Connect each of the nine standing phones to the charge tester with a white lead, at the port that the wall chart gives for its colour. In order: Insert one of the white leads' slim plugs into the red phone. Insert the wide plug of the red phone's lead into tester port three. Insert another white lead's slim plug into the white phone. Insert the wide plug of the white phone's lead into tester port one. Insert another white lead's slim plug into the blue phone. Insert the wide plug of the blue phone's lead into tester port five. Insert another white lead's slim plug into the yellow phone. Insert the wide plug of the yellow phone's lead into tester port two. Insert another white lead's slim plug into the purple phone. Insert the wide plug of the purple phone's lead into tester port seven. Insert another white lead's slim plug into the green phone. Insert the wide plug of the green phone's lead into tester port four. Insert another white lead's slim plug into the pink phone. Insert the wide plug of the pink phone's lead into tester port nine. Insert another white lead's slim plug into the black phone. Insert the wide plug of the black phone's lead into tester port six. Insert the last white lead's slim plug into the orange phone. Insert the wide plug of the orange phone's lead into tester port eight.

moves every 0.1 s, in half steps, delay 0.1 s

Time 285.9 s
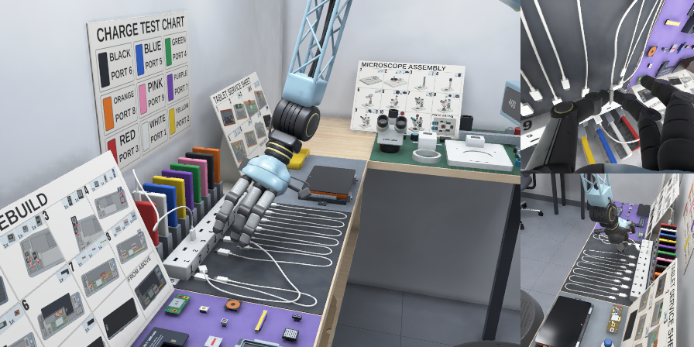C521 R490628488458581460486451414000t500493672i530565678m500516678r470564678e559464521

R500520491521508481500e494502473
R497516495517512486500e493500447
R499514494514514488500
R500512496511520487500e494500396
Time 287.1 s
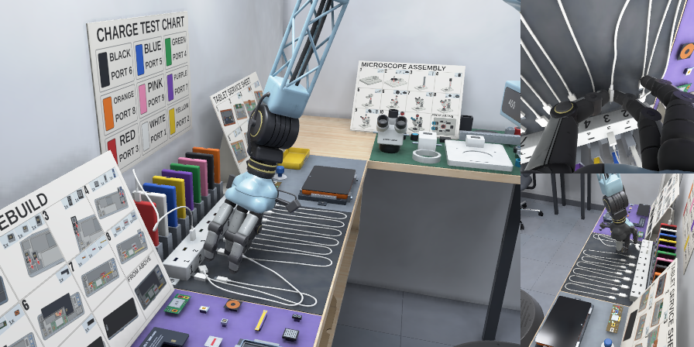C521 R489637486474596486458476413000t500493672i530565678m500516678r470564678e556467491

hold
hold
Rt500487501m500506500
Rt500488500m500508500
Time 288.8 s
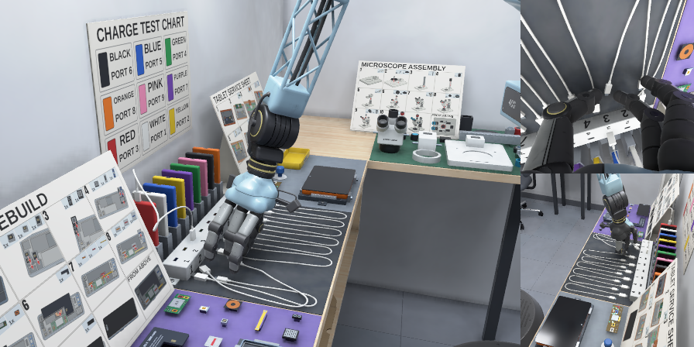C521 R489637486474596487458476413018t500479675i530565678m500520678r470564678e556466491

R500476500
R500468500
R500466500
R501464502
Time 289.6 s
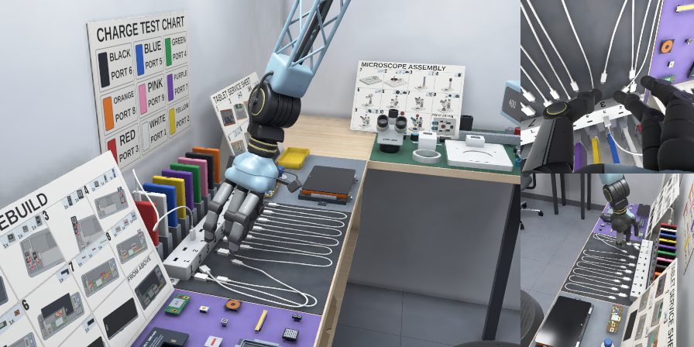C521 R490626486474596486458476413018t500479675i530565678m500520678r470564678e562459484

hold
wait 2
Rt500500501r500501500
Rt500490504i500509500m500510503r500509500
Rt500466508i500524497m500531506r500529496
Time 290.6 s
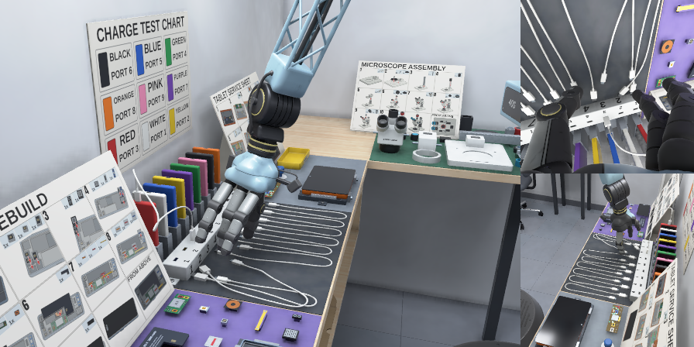C521 R490626486474596486458476413109t500434683i530609668m500566685r470606670e562459484

Rt500487496i500506495
Rt500493498i500508493m500506498r500502498
Rt500498498i500507494m500500499
Rt500504499m500495500
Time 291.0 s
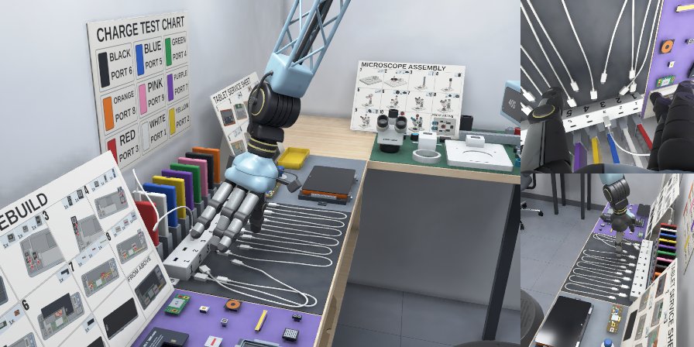C521 R490626486474596486458476413152t500408677i530621661m500590678r470624658e562459484

Rt500508499i500501499m500491500
Rt500509499m500490500
Rt500510500m500490500
Rt500509500m500490500
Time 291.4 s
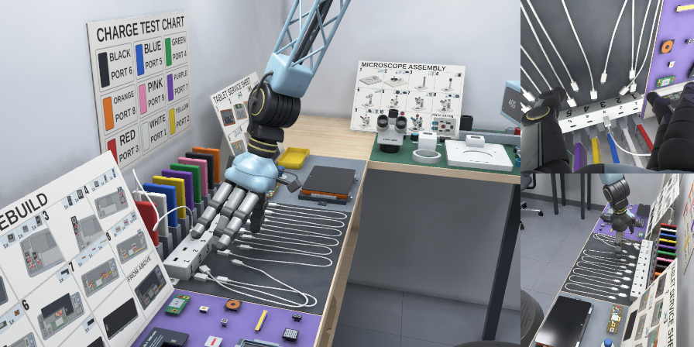C521 R490626486474596486458476413142t500415676i530624657m500581678r470622660e562459484

Rt500508500m500489500
Rt500506500m500489500
Rt500506500m500489500
Rt500507500m500489500
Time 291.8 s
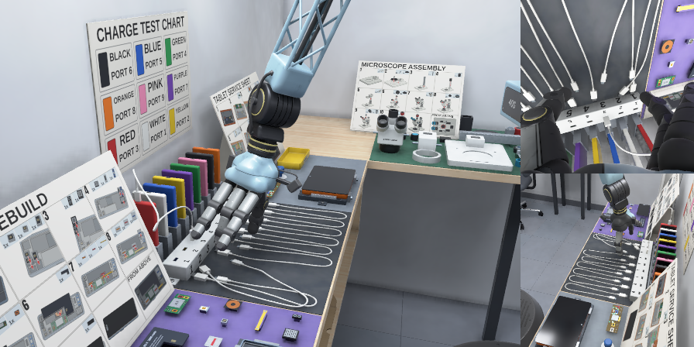C521 R490626486474596486458476413119t500425677i530625657m500568678r470622660e562459484

Rt500508499m500489500
Rt500508499m500489500
Rt500508499m500489500
Rt500508500m500488495
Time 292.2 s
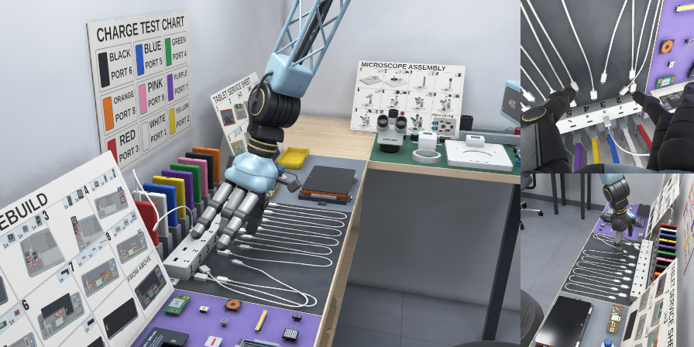C521 R490626486474596486458476413098t500433676i530625657m500555678r470622660e562459484

Rt500509500m500488490
Rt500510500m500489486
Rt500510500m500490486
Rt500509499m500490491
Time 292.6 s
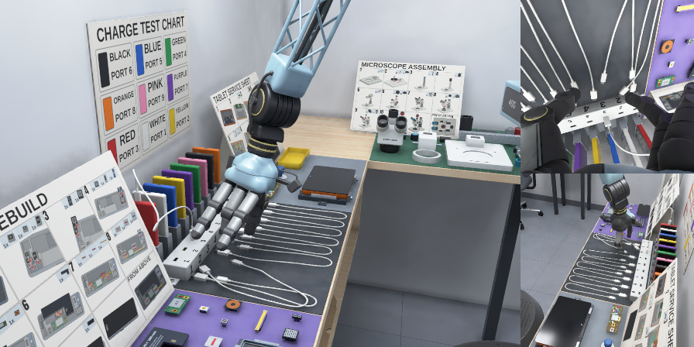C521 R490626486474596486458476413074t500442676i530625657m500539669r470622660e562459484

Rt500510495m500490496
Rt500511489m500490499
Rt500511485m500494500
Rt500511486m500495500
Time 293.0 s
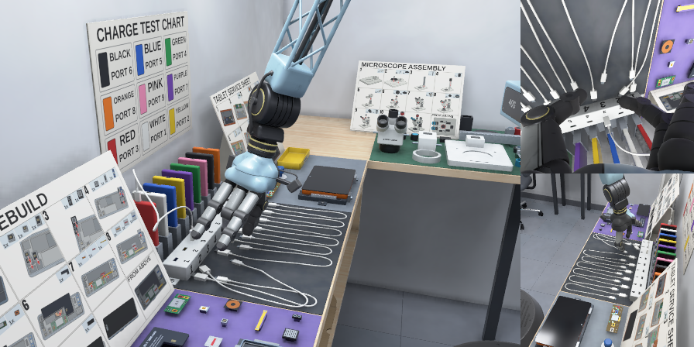C521 R490626486474596486458476413049t500455672i530625657m500527660r470622660e562459484

Rt500510491m500496500
Rt500508496
Rt500506500
Rt500505501
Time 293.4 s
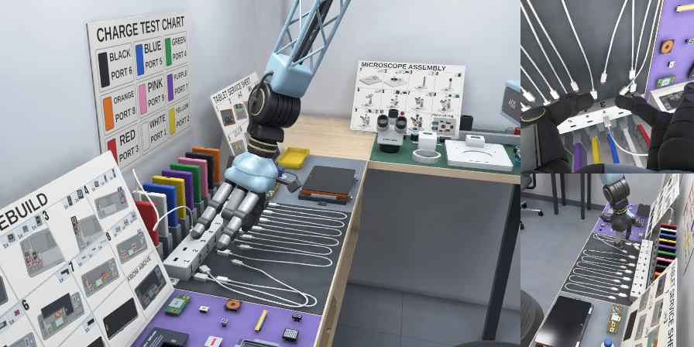C521 R490626486474596486458476413031t500468657i530625657m500522660r470622660e562459484

Rt500506501
Rt500506500
Rt500500499m500499500
Rt500501498i500498501m500496498r500502498
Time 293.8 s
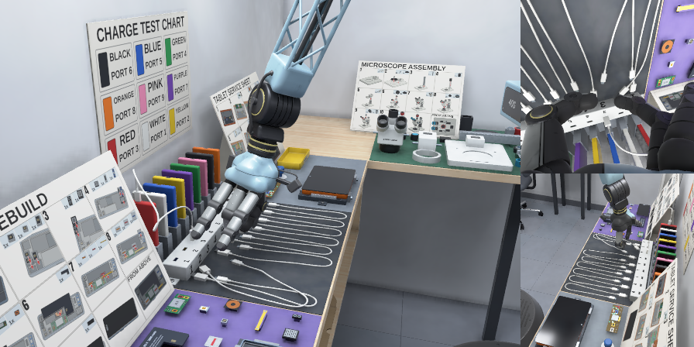C521 R490626486474596486458476413024t500474658i530625657m500521660r470622660e562459484

Rt500501500i500500499m500500499r500503497
Rt500501500i500500499m500499499
Rt500503500i500498502m500497499r500501499
Rt500502500i500501500m500501501r500505496
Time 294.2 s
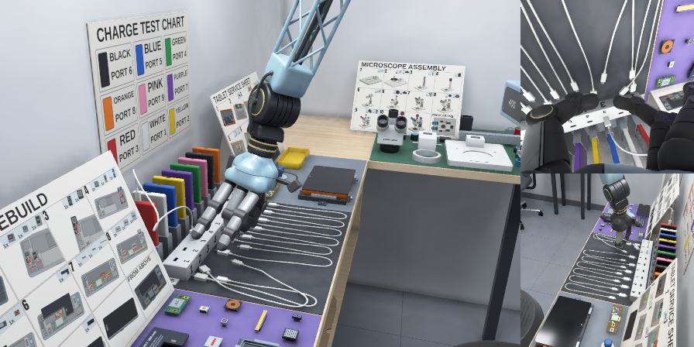C521 R490626486474596486458476413022t500475658i530624657m500520659r470621660e562459484

Rm500502501
R500502500r500504496
R500506496503504494500r500501499
R500510491507508487500e502528414
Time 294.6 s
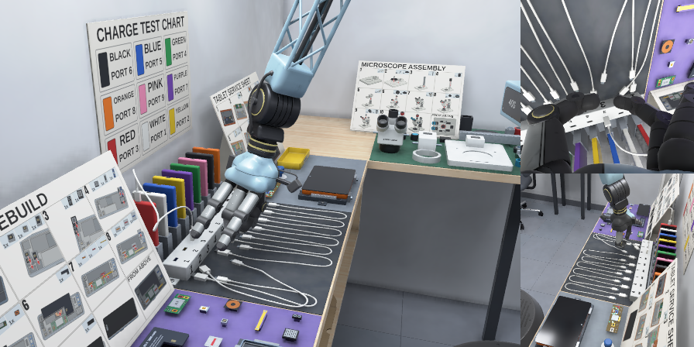C521 R490626486474596486458476413021t500476658i530625657m500520660r470625657e562459484

R499514482509512483500e503536404
R499532489511514478500e497562394
R499550494513516474500e491588390
R499544494511512482500e492572424
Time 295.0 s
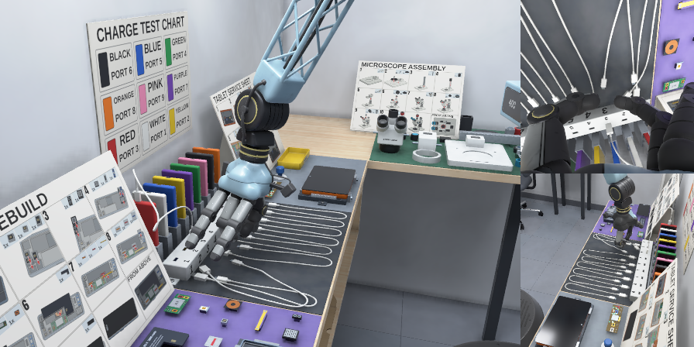C521 R490630484485599493448486415021t500476658i530625657m500521660r470625657e562467465

Re497532467
hold
hold
hold
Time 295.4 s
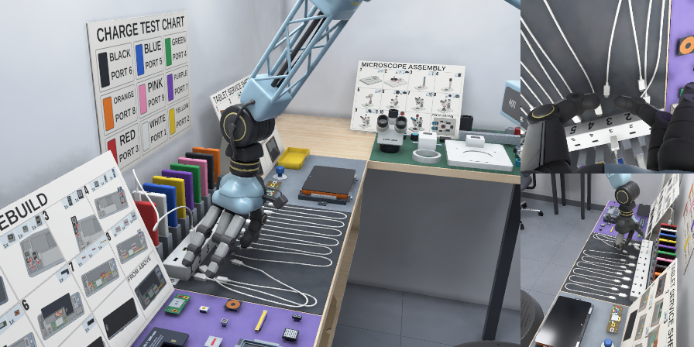C521 R490635484492600498443494418021t500476658i530625657m500521660r470625657e561476455

hold
hold
hold
hold
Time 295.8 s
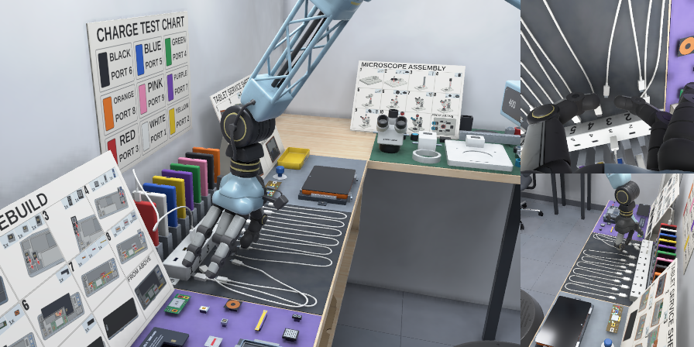C521 R490636483492600498443494418021t500476658i530625657m500521660r470625657e561476455

hold
R499510498502492499500
R498520497502484499500
R499526494502480499500
